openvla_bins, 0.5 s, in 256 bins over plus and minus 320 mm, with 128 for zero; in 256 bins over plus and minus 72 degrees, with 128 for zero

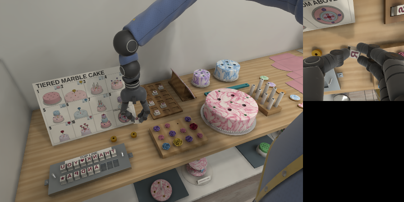R -71 76 881, 4 77 64, 99 -11 7, 14, tips 0 -19 177, 15 15 178, -15 20 178. Camera 1563, -3 -77 -64

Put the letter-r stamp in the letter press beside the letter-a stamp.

99 158 93 130 186 174 0 128 128 128 128 128 128 128 128 128
